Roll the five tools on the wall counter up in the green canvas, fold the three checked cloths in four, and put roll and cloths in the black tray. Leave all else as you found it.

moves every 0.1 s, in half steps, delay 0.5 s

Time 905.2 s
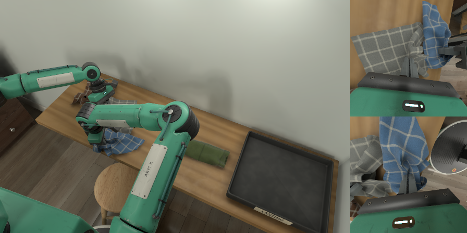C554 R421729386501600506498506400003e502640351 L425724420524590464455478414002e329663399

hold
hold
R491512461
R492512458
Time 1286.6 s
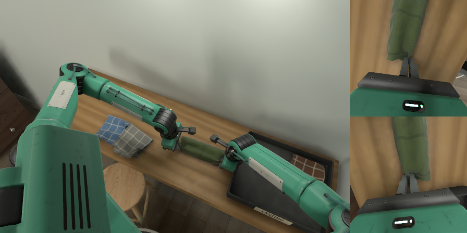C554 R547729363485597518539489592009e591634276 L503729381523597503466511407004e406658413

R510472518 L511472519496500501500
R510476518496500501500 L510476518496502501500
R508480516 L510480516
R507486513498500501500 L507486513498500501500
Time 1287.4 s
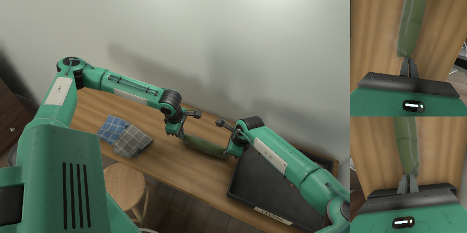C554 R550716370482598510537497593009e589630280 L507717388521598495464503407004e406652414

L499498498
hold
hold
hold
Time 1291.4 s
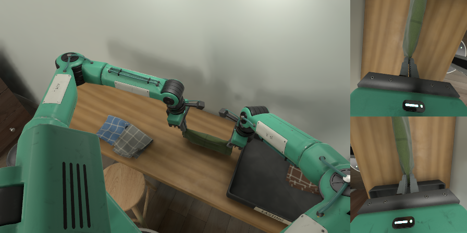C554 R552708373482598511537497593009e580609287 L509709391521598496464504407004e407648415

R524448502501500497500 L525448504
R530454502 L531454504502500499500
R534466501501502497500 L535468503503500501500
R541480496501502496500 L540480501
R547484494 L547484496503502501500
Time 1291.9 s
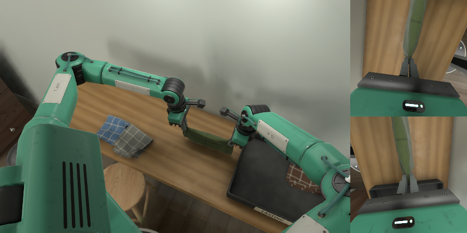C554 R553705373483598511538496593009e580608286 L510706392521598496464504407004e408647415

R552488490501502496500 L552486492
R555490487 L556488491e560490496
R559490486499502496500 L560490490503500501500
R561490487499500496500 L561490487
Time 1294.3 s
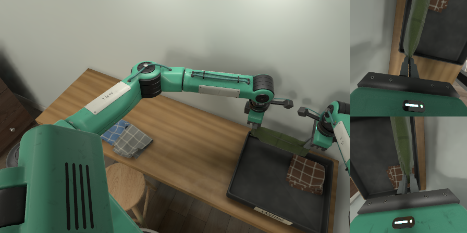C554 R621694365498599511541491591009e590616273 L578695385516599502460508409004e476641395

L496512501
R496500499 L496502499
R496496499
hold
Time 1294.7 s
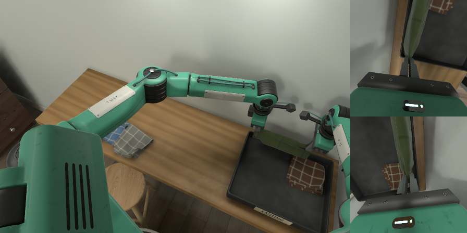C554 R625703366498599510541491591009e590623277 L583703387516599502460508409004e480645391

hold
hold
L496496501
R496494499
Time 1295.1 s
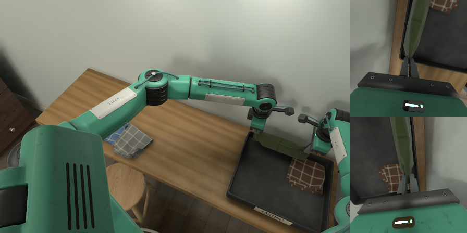C554 R625705367498599510541491591009e590625278 L583706387516599502460509409004e480646391

hold
L496496499
hold
hold
hold
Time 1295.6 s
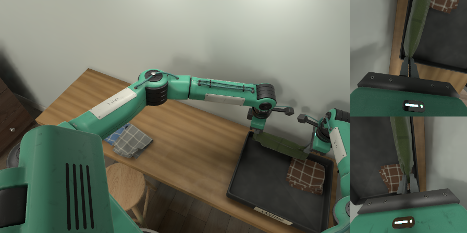C554 R625706367498599510541491591009e590625278 L583706387516599502460509409004e480646391

R495506498 L496506499
R493516498 L494516500
R491524499 L492526501501500502500
R489528500 L489528500
R489528493 L489528493503500501500
R487526488502500499500 L487526488
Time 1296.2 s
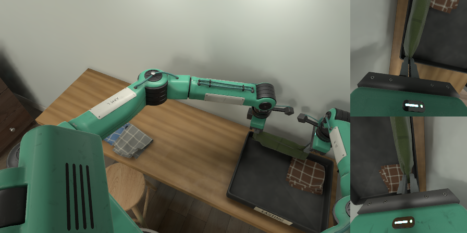C554 R625705367498599511541491591009e589625278 L583706387516599502460509409004e480646391

R486520477504500499500 L486520479504500499500
R484518472505500496500e518508468 L482518472
R483516470e517510464 L482518468504500499500
R481518471504500499500e515508469 L482518468504498499500
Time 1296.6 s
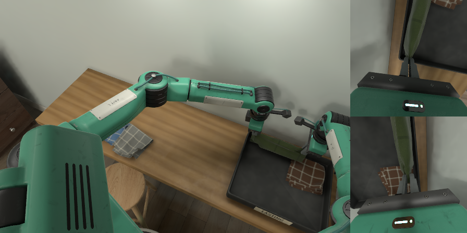C554 R624710367499599510541491591009e589627278 L582711387515599503460509409004e480649391

R484518472504500499500 L484518472503498497500
R486518471504500499500 L484518474503500497500
R483518470 L484518472504500499500
R484516472502500499500 L484518472
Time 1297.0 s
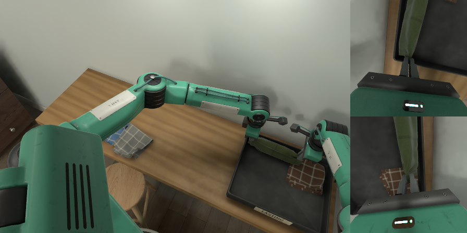C554 R621716362500599513541488590009e594628271 L579717383516599505460511409004e478652392

R484516472504500499500e510510475 L483518470502500499500
R484516472e512520468 L484518472502500499500
R484516474502500499500e510522475 L484516474502500499500
R486514477 L488512477502500499500
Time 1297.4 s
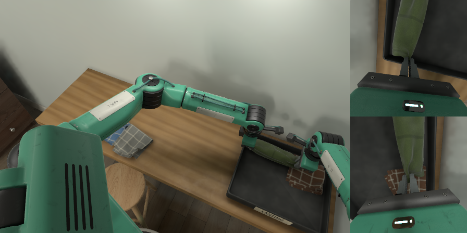C554 R619720357501599515541486590009e596627266 L576721378517598508461514409004e476653393

R490510482 L490508484e503502497
R492506488502500499500 L492506488
hold
hold
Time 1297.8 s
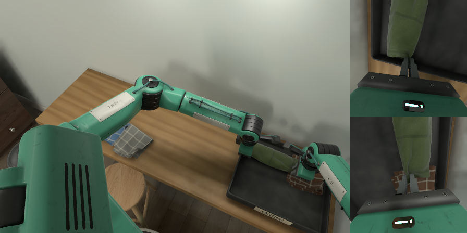C554 R616724351502598517541483590009e598628259 L573725372517598510461516409004e475655393

hold
hold
hold
hold
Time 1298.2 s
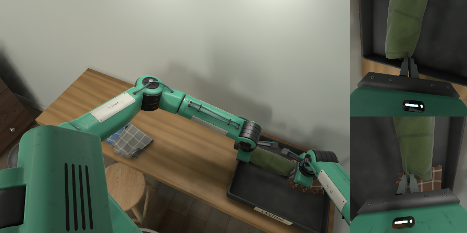C554 R614727348502598518541483589009e599629255 L572727368518598511461517409004e475656393

hold
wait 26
R497500499497500499500 L497500499
R497502499496500499503 L497504499498500501508
hold
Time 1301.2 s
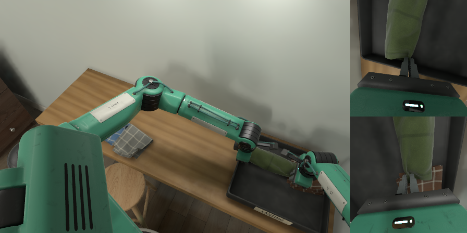C554 R614727347502598519541482589009e600629255 L572727368518598511461517409004e475656393

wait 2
R497498499500500500512 L497496499500500500512
hold
R496496501 L496496501
R496480499498500501500 L496482499498500501500
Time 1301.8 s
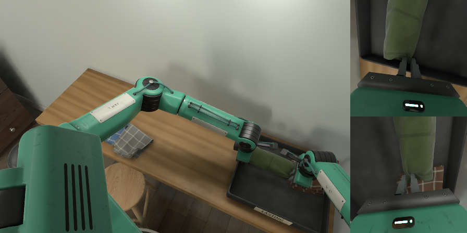C554 R614727347502599517541484590012e599629256 L572728368517598510461516409012e475657393

R496464499494500502500 L495466498494502502500
R497456497492500503500 L497456497492502503500
R495456498492500503506 L496456499492500503506
R494450502493500505500 L494452502492500503500
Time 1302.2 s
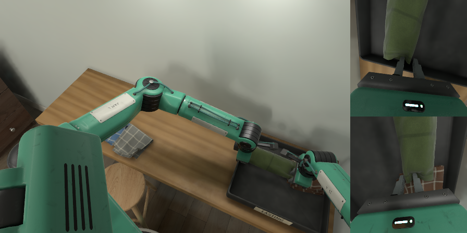C554 R614728347502599517541484590024e599629256 L572728368517598510461516409024e475656393

R493444505493500505510 L493444505492502503509
R492440507491500503500 L493438509492502503500e498472507
R492440507491500503500 L492442507492500503500e496470508
R493462505 L493464505494500502500
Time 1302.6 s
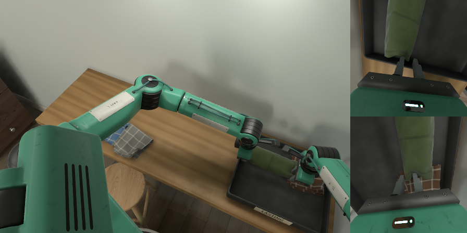C554 R614721347500599513541488590024e599625256 L571721367516599506460512409024e475654394

hold
R497498499 L498496501
L497498499
hold
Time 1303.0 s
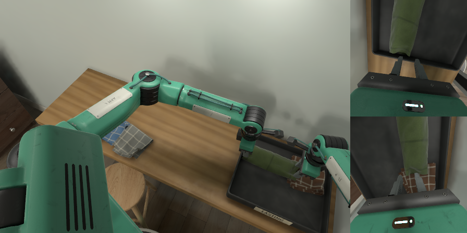C554 R613711348498600508541494591034e598621257 L571712368514599501459506409034e474650396

hold
B499501504
B494504516
B487508533
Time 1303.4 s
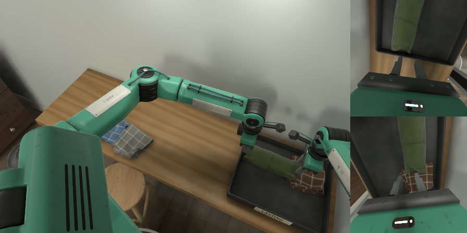C554 R613706348496600506541496591034e597620258 L570707369513599498459504409034e473647396

B481512549
B477515560
B474516566
B473516568
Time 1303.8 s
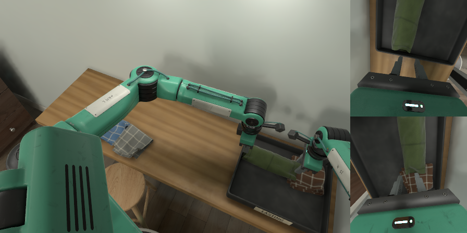C554 R612707350496600506541496591034e597620259 L569707370513599498460504408034e473647396

B475516566
B479514557
B484510543
B490506526
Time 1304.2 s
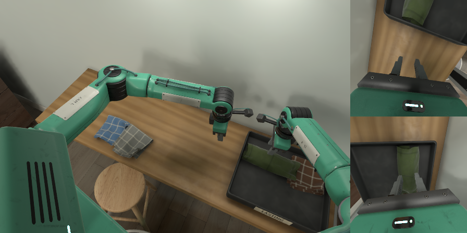C554 R586706371496600505527496596034e588619276 L541707385513599500474504403034e446647397

hold
hold
hold
hold
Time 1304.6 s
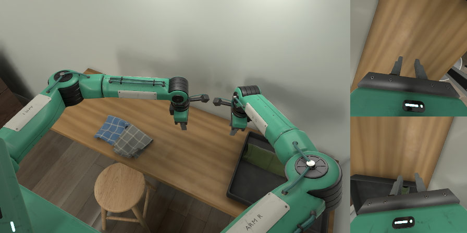C554 R553706391495600504509496600034e570620299 L506707396513599503492504400034e409647391

hold
hold
hold
hold
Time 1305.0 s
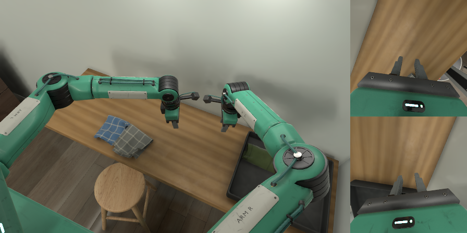C554 R548707394495600504506496600034e566620304 L501707398513599503495504400034e401647388

hold
hold
R478498497500504500500 L482498502500502500500
R457498498500506500500 L463498509500506500500
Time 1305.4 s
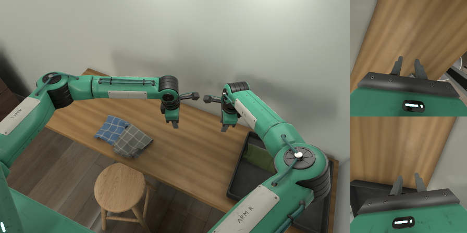C554 R547706394495600504506496600034e566620304 L501707398513599503495504400034e401647389

R432498499499510498500 L442498516499510503500
R413498499497514499503 L428500519499512503503
R406498499497516499500 L423502521497512503500
R409500500499516498500 L423502521497514503500e439496509
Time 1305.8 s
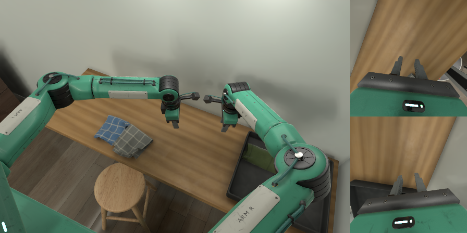C554 R548707394495600504507496600034e566620304 L501707398513599503495504400034e401647389

R409502500500514500500 L426502520499514503500
R409504500498514501500 L428502519499514504500
R410504502498516501500 L430504518498512505500
R410504502498516501500e451494541 L431506520497512503500
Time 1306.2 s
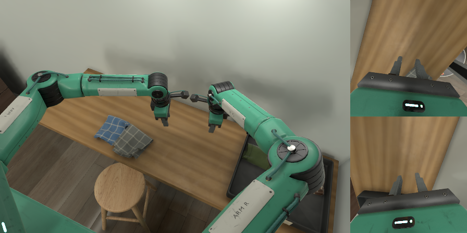C554 R533707393495600503515498599037e562618307 L489707401511599502487503401037e391648391

R412506503498516501500 L432506518499514503500
R413506505498516501503 L432508518499514504503
R413508505498516501500 L436510516498512505500
R413512505496518501500 L438514516498510505500
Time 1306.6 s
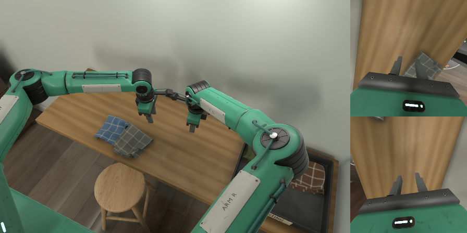C554 R514708393497600502526499597037e555616314 L473708406509600499477501403037e378647392

R415518505497518503500 L440518515497510503500e458502494
R415522506497518503500 L440522515497510503500
R416526508497518503500 L441524514499510504500
R418528508497518503500 L443526512499510504500
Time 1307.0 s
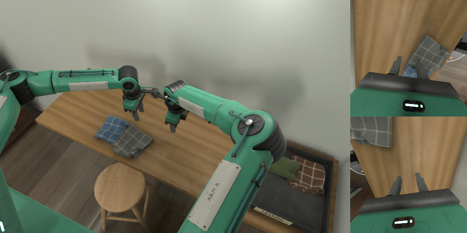C554 R496710395497600501537500593040e545614322 L459710410506600497468499405040e366647392

R425528505497518503500 L449526512497508503500
R436524505498516501500 L455526510497506503500
R451520505498512501500 L468520505499506503500
R467512503 L478512504
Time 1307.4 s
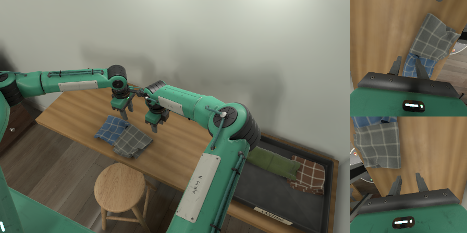C554 R477714396495600499549503587040e533617329 L446715414503600494461496408040e356648390

R485504501501504502500 L489504500501502502500
hold
hold
L501498497500500500500
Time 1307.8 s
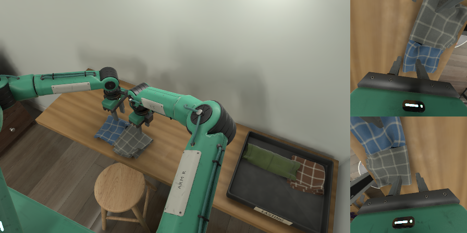C554 R462720398494600497559506580040e521622336 L435721416501600492456493410040e349650388

L501498497
hold
L503498497
R503500497
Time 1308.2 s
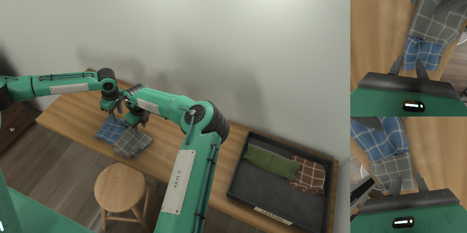C554 R459721399493600497562507579040e518624337 L433722417500600492455493411040e347651388

hold
L501498497
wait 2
R498514494500494500500 L499514496
R495530491500490500500 L495530498
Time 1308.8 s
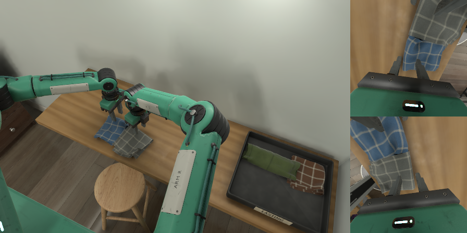C554 R459721399493600497561507579040e518624337 L433722417500600492455493411040e347651388

R495538493500492500500 L495538498e506512500
R499532496 L499532498
R501524497 L501522497
R501514497 L501514497
R499506496 L501506497
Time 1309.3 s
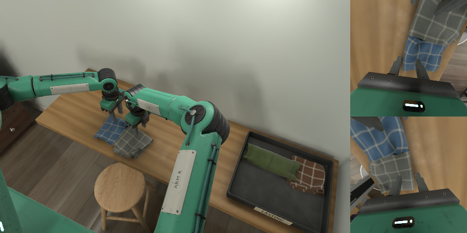C554 R459722398493600497560507580040e518625337 L433723417500600492455493411040e347652388

R499502496
hold
hold
hold
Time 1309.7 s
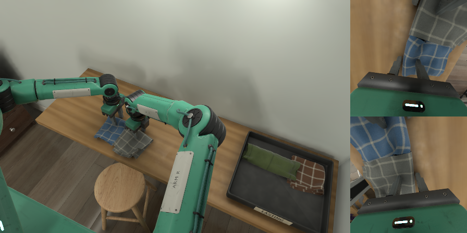C554 R459730398493600496557507582040e517630338 L433730417500600492455493411040e348654387

R501498496500500500493 L500498494500500500493
R497498492500500500485 L497500492500500500485
R497498492 L497500491
R497498492500498500477 L497498492500500500490
R497498491 L497498492
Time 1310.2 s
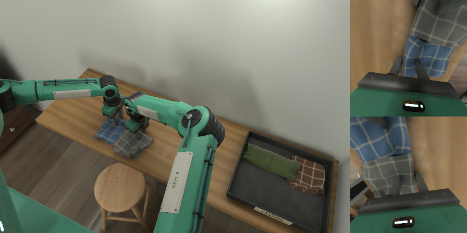C554 R458731398493600496557507582040e516630338 L433731417500600492455493411040e348654387

R497498491500500500490 L497498492500500500492
R497498492500500500492 L499498490500500500492
R497500492500500500493 L499498492500500500495
R497500492500500500494 L498498494
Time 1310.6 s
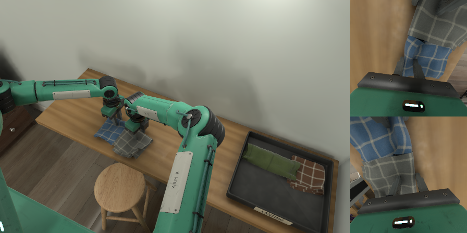C554 R458731397493600496557507582034e516630338 L432732416500600492455493411016e347655387

R501502496500500500495
R501502496501500502495
R501502496501500502495
hold
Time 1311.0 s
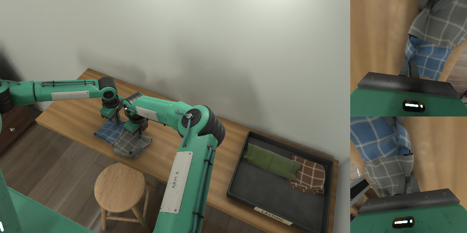C554 R457731396494600496557507582011e516630338 L432732414500600492455493411003e346655387

hold
L501498497
R499496498 L501492497
R499488496500498500500 L501484496
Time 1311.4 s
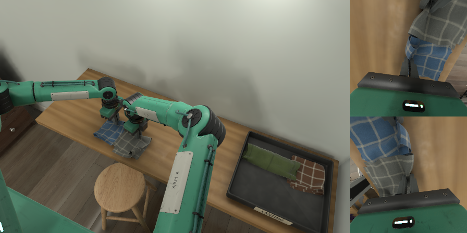C554 R457730396493600496557507582009e517629338 L431732414500600492455493411003e346655387

R498476494500496500500 L497472492
R497462492502494499500 L496462489
R496454489502494499500 L495454485
R495454487500492500500 L494454483500502500500
R495458487498492501500 L493458481
R495464487498492501500 L493464481501502502500
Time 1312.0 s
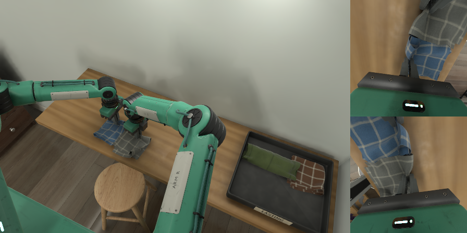C554 R457730396493600496556507582008e517629338 L431730414500600492455493411003e346654387

R495470487500494500500 L494470483
R498478488 L495478487
R499486490500498500500 L496486489
hold
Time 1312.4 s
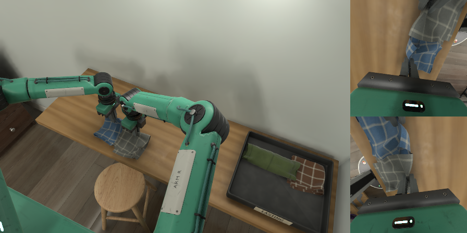C554 R456720394493600496552507585008e518622337 L430721412501600492454493411003e342650386

hold
hold
hold
R502480495500496500500 L502480493e501486502
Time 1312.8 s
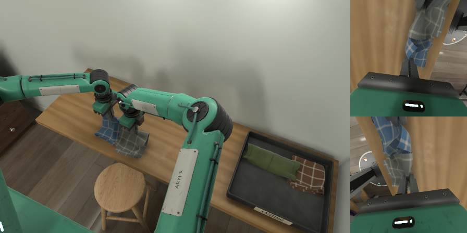C554 R455716392494600496549507587008e519619336 L429716409500600493454493412003e340648386

R503460490500494500500 L502462487498496501500
R509442484498490501500 L505442477498492501500
R516434480498488501500 L510434469496490501500
R527434480498488501500 L518432466497490503500
R536442477496488501500 L527442463497490503500
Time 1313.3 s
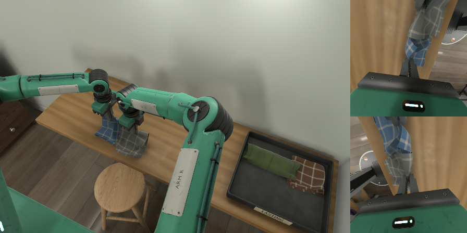C554 R455715391494600495548507587008e519618336 L428716408500600492454493412003e340648386

R542452475496490501500 L535452460499490503500
R545462476498492501500 L537462461498492501500
R539474478498494501500 L533474467498494501500
R530482483 L525484474498496501500e526490508
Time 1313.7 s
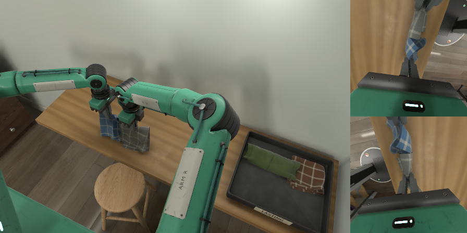C554 R456705389494600494542508590008e522612333 L429705405500600491458492410003e339643386

R516492490499498498500 L514490486
R505496496
hold
hold
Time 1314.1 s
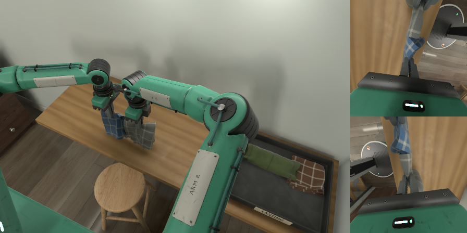C554 R466694384493599492535510593008e533605326 L437694396499599489465490407003e346640388

hold
hold
hold
L501498496
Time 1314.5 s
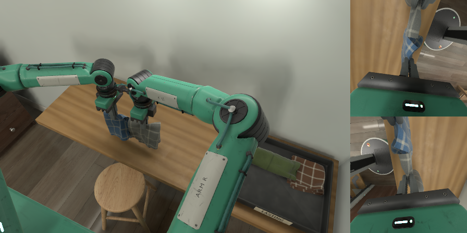C554 R468692383494599492534510594008e534604326 L439693394499599489466489407003e347638389

hold
hold
hold
hold
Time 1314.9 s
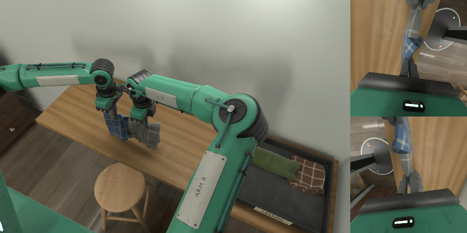C554 R468692383494599492534510594008e534604326 L439693394499599489466489407003e347638389

hold
hold
L501498497
hold
